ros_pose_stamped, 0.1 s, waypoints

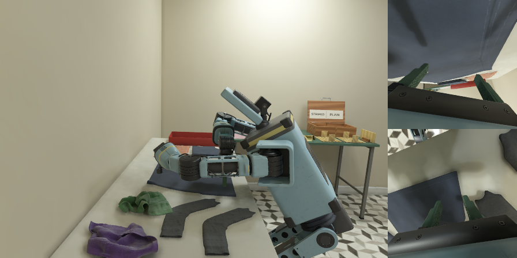R 303 90 69, -1 -1 -100, -22 98 -1, 50. L 632 -4 66, 1 -72 -69, 93 -25 28, 110. Base. Camera 19 1419 597, 32 -93 -19, -94 -33 3
right_pose: {position: {x: 0.3033, y: 0.0903, z: 0.0693}, orientation: {x: 0.110, y: -0.994, z: 0.003, w: 0.003}}
right_gripper: {position: 0.0502}
left_pose: {position: {x: 0.6322, y: -0.0041, z: 0.0665}, orientation: {x: 0.761, y: 0.517, z: -0.215, w: 0.329}}
left_gripper: {position: 0.1100}
base: {forward: 0.0000, left: 0.0000, turn_left: 0.000}

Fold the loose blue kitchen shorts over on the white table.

right_pose: {position: {x: 0.3038, y: 0.0898, z: 0.0696}, orientation: {x: 0.111, y: -0.994, z: 0.001, w: 0.005}}
left_pose: {position: {x: 0.6423, y: 0.0163, z: 0.0514}, orientation: {x: 0.861, y: 0.428, z: -0.108, w: 0.253}}
base: {forward: 0.0001, left: 0.0005, turn_left: 0.000}
